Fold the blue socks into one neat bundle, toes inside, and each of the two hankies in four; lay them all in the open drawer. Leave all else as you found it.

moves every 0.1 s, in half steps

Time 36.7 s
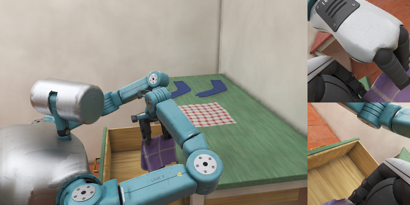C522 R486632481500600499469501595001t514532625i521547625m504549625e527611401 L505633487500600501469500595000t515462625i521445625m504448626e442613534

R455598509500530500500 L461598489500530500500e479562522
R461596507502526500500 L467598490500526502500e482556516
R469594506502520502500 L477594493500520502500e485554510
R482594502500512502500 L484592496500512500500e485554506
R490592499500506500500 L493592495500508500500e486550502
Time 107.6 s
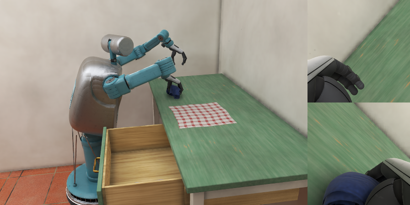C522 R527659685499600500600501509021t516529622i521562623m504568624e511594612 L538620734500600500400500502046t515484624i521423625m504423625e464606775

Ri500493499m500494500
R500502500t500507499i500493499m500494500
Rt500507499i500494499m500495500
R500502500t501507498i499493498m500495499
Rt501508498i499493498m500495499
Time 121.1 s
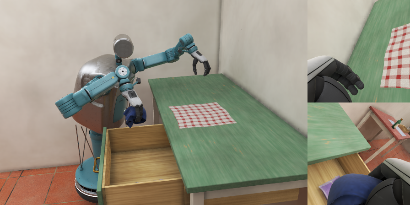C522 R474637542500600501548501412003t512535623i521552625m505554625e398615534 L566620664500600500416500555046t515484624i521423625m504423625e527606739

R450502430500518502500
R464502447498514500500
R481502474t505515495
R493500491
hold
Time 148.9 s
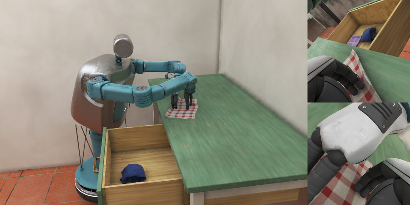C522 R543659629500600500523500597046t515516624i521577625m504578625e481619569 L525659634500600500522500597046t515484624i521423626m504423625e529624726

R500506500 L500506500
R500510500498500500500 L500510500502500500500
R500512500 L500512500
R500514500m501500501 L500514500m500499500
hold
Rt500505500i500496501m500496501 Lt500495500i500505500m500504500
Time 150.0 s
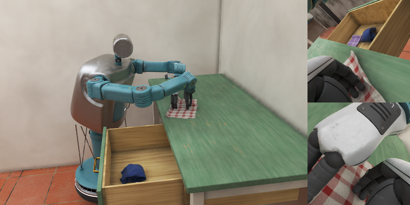C522 R543659630500600500523500597036t515520624i521572626m504571625e481619569 L524659634500600500522500597036t515480624i521428625m504430625e529625726

Rt500504500i500494500m500495500 Lt500496500i500505500m500505500
Rt500504500i500494500m500495500 Lt500496500i500505500
Rt500505500i500494500 L502512502t500496500i500505500m500505500
Rt500505500i500494500m500495500 Lt500496500i500505500m500505500
R500514498t500505500i500494500m500495500 Lt500495500i500505500m500505500
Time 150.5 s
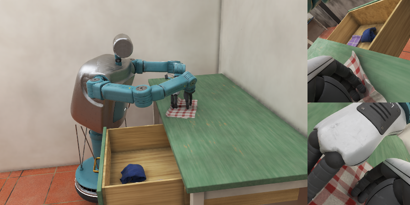C522 R543659630500600500523500597025t515525625i521565626m504565625e481619569 L524659634500600500522500597026t515476624i521433626m504436625e529625726

Rt500505500i500494500m500495500 Li500505500m500505500
Rt500505500i500494500m500495500 Lt501495500i500506500m500505500
Rt500506500i500494500m500495500 Lt501495500i500506500m500505500
Rt500506500i500494500m500495500 Lt500495500i500506500m500505500
R500512498t500506500i500493500m500495500 L502514502t500495500i500506500m500505500
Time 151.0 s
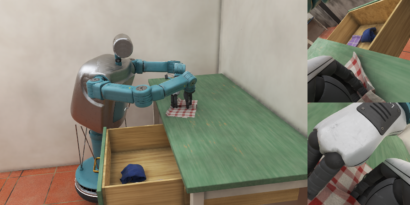C522 R543659630500600500523500597012t515530625i521558626m504557625e481619570 L524659634500600500522500597014t515470624i521439626m504443625e529625726

Rt500506499i500493499m500495500 Lt500495500i500506500m500505500
R500514496t500507499i500498499m500495500 Lt500494500i500506500m500506500
Rt500507500m500495500 Lt500494500i500501500m500506500
Rt500501500m500494500 L502512502t500493499i500500499m500506499
Rt500504499i500496499m500498499 Lt500492499m501501499
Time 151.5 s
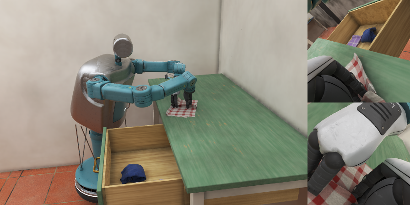C522 R543659630500600500523500597003t516535625i521554626m504552626e481619569 L524659634500600500522500597003t515465625i521445626m503449626e529625726

Rt500509497i499492498m501496498 L502514502502500500500t501493498i500505499m501503499
Rt500512497i499491498 Lt501490497i499508498m501504498
Rt500511497 Lt501490497i499509498
Rm500496498 Lt501490497m500505498
hold
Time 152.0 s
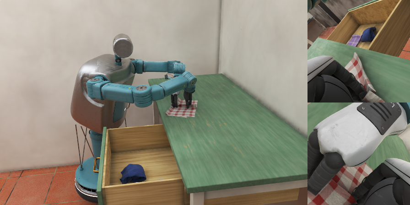C522 R543659630500600499523501597001t516535625i521551626m505551626e481619569 L524659634501600500522500597001t514464625i521447626m504449626e529625726

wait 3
Lt502489497
R502504498 L502504502
R500486498 L502486502
R500460498t500511497 L502460502
R500432500 L498432500i500506498
R500420500 L498420500
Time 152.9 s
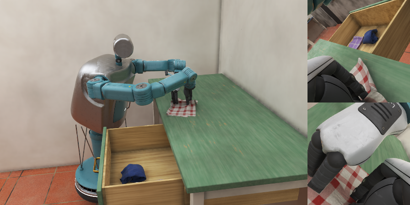C522 R543651629500600499523501597000t516536625i521551626m504551626e481615570 L525651634500600501522499597000t514464625i521448625m504450626e530621725

R500418500 L500418500
R500418500e500452514 L500416500m501505498
R500418500e500450518 L498416500e497448488
R500418500e499452522 L500418500
R500418500 L500418500
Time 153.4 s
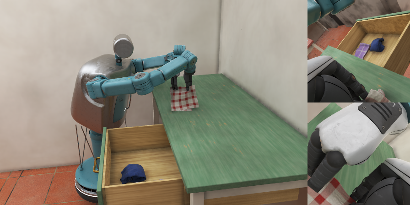C522 R543629629500600499523501597000t516536625i521551626m504551626e481603575 L525629634500600500522499597000t515464625i521449625m504450626e529608722

R500424500 L500424500
R502440500 L500438500
R502460500 L500458500
R500482500 L500482500
R500496500
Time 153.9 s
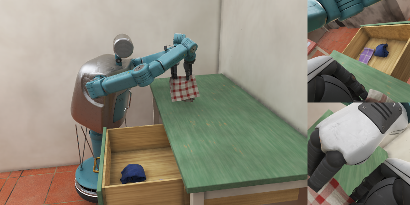C522 R543615630500600499523501597000t516536625i521551626m504551626e482595581 L525615634500600501523499597000t515464625i521449625m504450626e527601718

hold
hold
hold
hold
L500502500
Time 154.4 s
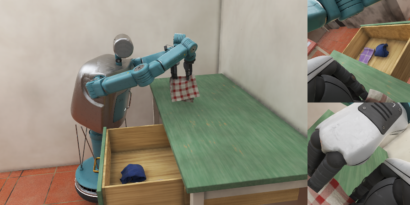C522 R543615629500600499523501597000t516536625i521551626m504551626e482595581 L525615634500600500522500597000t515464625i521449625m504450626e528601718

hold
hold
hold
hold
hold
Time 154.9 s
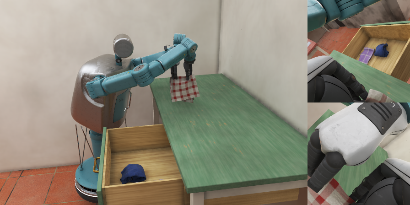C522 R543615629500600499523501597000t516536625i521551626m504551626e482595581 L525615634500600500522500597000t515464625i521449625m504450626e528601718

hold
hold
hold
hold
hold
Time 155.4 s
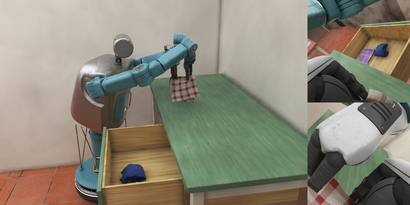C522 R543615629500600499523501597000t516536625i521551626m504551626e482595581 L525615634500600500522500597000t515464625i521449625m504450626e528601718

hold
hold
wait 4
B500498495
B499494481
B498489464
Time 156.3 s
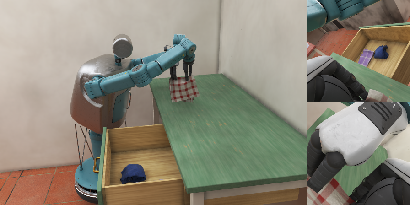C522 R541615623500600499526501596000t516536625i521551626m504551626e479595578 L522615628500600500526500597000t515464625i521449625m505450626e528601714

B497485449
B496482440
B496482438
B496483443
B497486453
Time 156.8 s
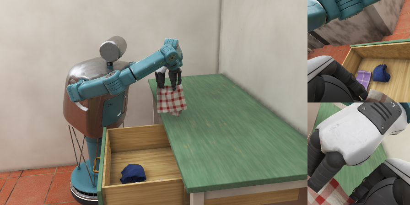C522 R520615584500600499547501588000t516536625i521551626m504551626e450595555 L503615594500600501547499588000t515464625i521449625m505450626e528601678

B498490467
B499496484
hold
hold
hold
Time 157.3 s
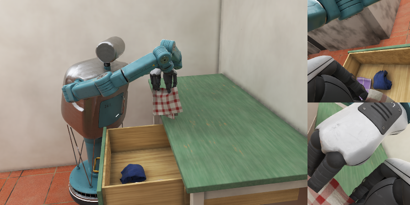C522 R515615578499600499551501586000t516536625i521551626m504551626e442595550 L499615588500600500550500586000t515464625i521449625m505450626e526601668

hold
hold
hold
hold
hold
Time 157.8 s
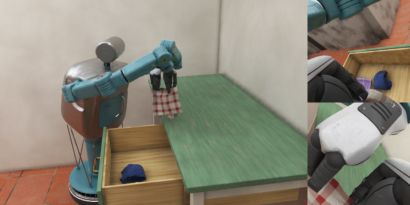C522 R515615578499600499551501586000t516536625i521551626m504551626e442595550 L498615588500600500550500586000t515464625i521449625m505450626e526601668

hold
hold
hold
hold
hold
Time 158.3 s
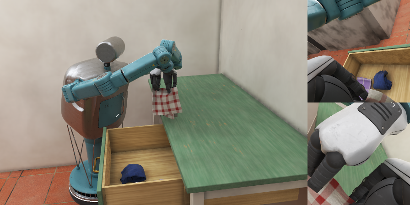C522 R515615578499600499551501586000t516536625i521551626m504551626e442595550 L498615588500600500550500586000t515464625i521449625m505450626e526601668

hold
hold
hold
hold
hold
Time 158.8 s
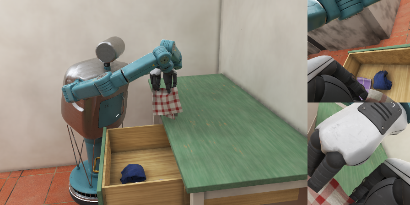C522 R515615578499600499551501586000t516536625i521551626m504551626e442595550 L498615588500600500550500586000t515464625i521449625m505450626e526601668

hold
hold
hold
hold
hold
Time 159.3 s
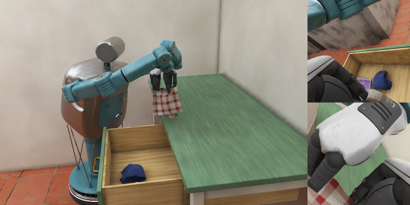C522 R515615578499600499551501586000t516536625i521551626m504551626e442595550 L498615588500600500550500586000t515464625i521449625m505450626e526601668

hold
hold
hold
hold
hold
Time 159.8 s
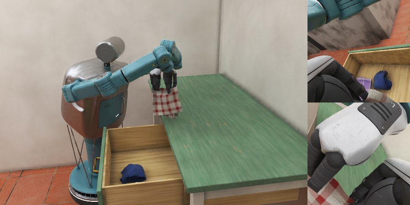C522 R515615578499600499551501586000t516536625i521551626m504551626e442595550 L498615588500600500550500586000t515464625i521449625m505450626e526601668

hold
hold
hold
hold
hold
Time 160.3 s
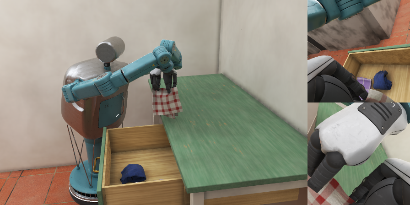C522 R515615578499600499551501586000t516536625i521551626m504551626e442595550 L498615588500600500550500586000t515464625i521449625m505450626e526601668

R488512503500492500500 L486512496500492500500
R473526505500482500500 L470526494500484500500
R459542507500474500500 L455542491500474500500
R449552508500468500500 L445552487500466500500
R442560509500462500500 L437558486500462500500
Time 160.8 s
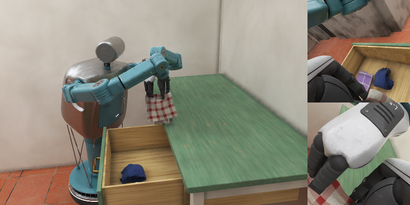C522 R505625580500600499532501595000t516536625i521551626m504551626e438602543 L488625586501600501531499595000t515464625i521449626m505451626e527602668

R442562511500460502500 L435560486500462502500
R442564511502462502500e477540471 L435564486498462502500
R442568511502462500500 L437568486498462502500
R444576509500464500500 L439576487500464500500e479498455
R450582510500466502500 L445582489500466500500
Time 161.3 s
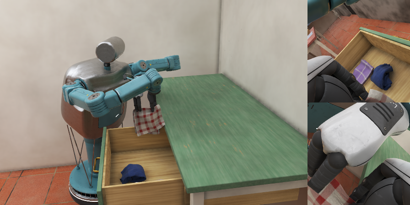C522 R490643583500600499497501600000t516536625i521551626m504551626e432614535 L472643582501600501498499600000t515464625i521449626m505451626e523601660

R461586509500474502500 L457586493500472502500
R471588507500482500500 L468588494500480502500
R485590504500490500500 L482590498
R496590502e492542497 L492590499500496500500e498548486
R501588494e492536499 L499588494e497548488
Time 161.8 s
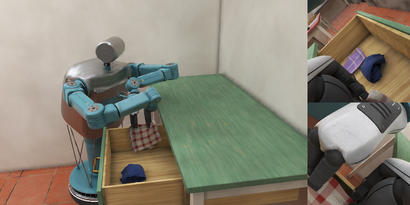C522 R485667584500600499485501599000t516536625i521551626m504551626e429627533 L466667581500600501485499599000t515464625i521449625m505450626e520611651

R502582482 L500580482e495548487
R506570468500500500500 L502570468e490544483
R507560457 L505560456e485538478
R508554449 L506556450e481536476
R508552447 L506554448e479534475
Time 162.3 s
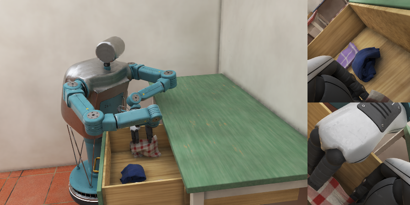C522 R486683575500600499485501599000t516536625i521551626m504551626e426635533 L467683573500600501485499599000t515464625i521449625m505450626e517622646

R510550447 L506550446
R510550447 L506550446
R508550449 L506550446e472554479
R508550449 L506550446e470570484
R510546453 L506548450e467568488
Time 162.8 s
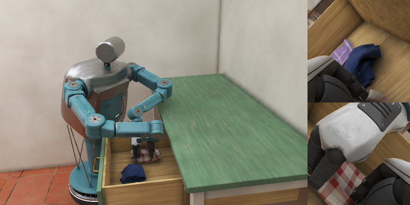C522 R488698560500600499486501599000t516536625i521551626m504551625e426640534 L469698557500600501485499599000t515464625i521449625m504450626e509635640

R507540459 L505540456m500504498e467556490
R505526472t499503498i500501500m500503500 L503526472t501496498i500498500m499497499e476538495
R504512486t499490500i501518502m500515501 L502512486t501509499i500484501m499483500e486524500
Rt499481500i500524500m500520500 L503502494t500519499i500472501m500477500e494518503
R502500498t499481500m500522500 L502500496t500520500i500478499m501483499e496516503
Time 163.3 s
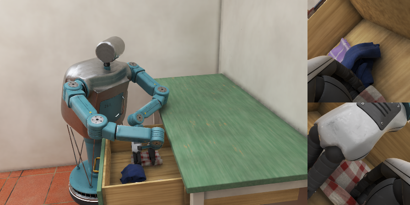C522 R489703555500600499485501599028t515524625i521569627m504566626e428642537 L470703552500600501485499599029t515475624i521430627m504432626e504644638

Ri500513498 L502502496i500487499m501486499e496514503
R500500498 L502500496t500505500e496514503
Li500499500e496514503
R500500496 L500500498
L502500496
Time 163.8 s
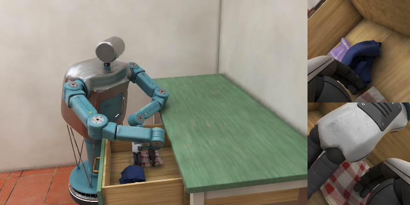C522 R489703554500600499486501599046t515516624i521578625m504577626e428642537 L470703552500600501485499599046t515484624i521423625m504422625e502648639

R500498498
R500498498 L500498498
R500494498 L500492498
R500480498 L500478498
R500466496 L500466498
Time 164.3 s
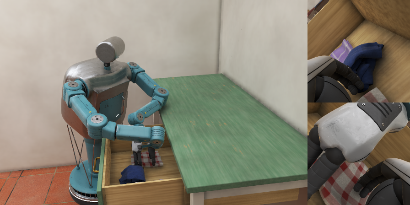C522 R489700554500600499486501599046t515516624i521578625m504577626e428641536 L470700551500600501485500599046t515484624i521423625m504422625e503647638

R500456496 L500458498
R500454500 L500456498e509472495
R500452500 L500452498e511466493
R500446500 L500446500
R500430502e497464490 L500430502
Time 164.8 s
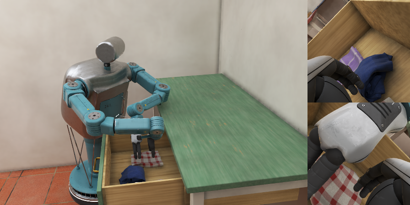C522 R489687553500600499486501599046t515516624i521578625m504577626e427636534 L470687551500600500485500599046t515484624i521423625m504422625e505639637

R499412506e499454490 L499412506e515440496
R499398512e499452492 L499398512e518418498
R498394518e501454494 L498394520e520410504
R496396534e502454496 L496398534e522404515
R492404549e504458498 L492404547e523400525
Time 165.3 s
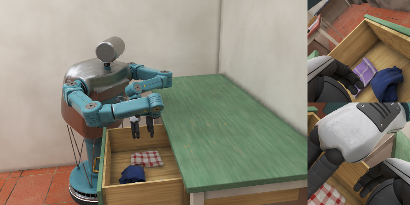C522 R489663558500600499486501599046t515516624i521578625m504577626e427624532 L470663555500600500485500599046t515484624i521423625m504422625e510619638

R490414565e506464503 L490412565e526410537
R489422575e509468507 L491422577e527432544
R490430583e513468510 L490430583e527450546
R490438583 L490440581e525460545
R490452569 L492452569
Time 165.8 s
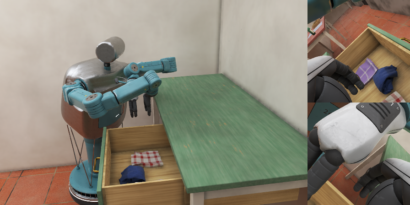C522 R486641580500600498486502599046t515516624i521578625m504577626e430614533 L467641577500600500485500599046t515484624i521423625m504422625e517601649

R492464549 L494464552
R497482526 L495480526
R499494508 L499494508
hold
hold
hold
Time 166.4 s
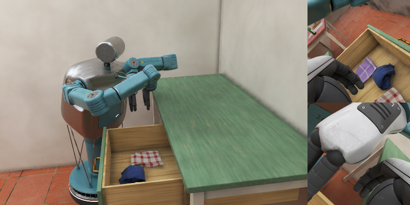C522 R485637584500600499486501599046t515516624i521578625m504577626e431612535 L466638582500600500485500599046t515484624i521423625m504422625e518598653

hold
R502502500
R502500500
R502500500
hold
hold
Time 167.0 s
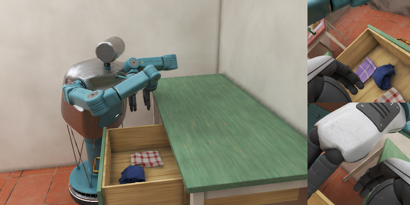C522 R485638584500600499486501599046t515516624i521578625m504577626e432612535 L466638582500600501485500599046t515484624i521423625m504422625e518598653

hold
hold
hold
hold
hold
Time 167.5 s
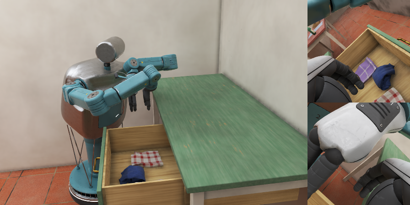C522 R485638584500600499486501599046t515516624i521578625m504577626e432612535 L466638582500600500485500599046t515484624i521423625m504422625e518598653

done
